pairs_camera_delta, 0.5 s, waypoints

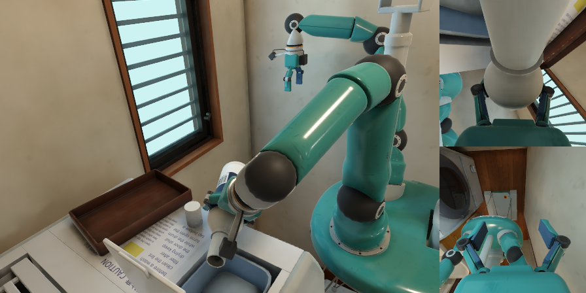R 293 -234 1125, 10 89 44, 60 -41 69, 96. L 12 140 604, -26 42 87, -90 -43 -6, 69. Camera 457, -10 -89 -44

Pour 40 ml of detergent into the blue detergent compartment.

R: position x=+0 y=+0 z=+0 | L: position x=+0 y=-1 z=+0 rotation rx=+0.1 ry=+0.0 rz=+0.0 grip=-10
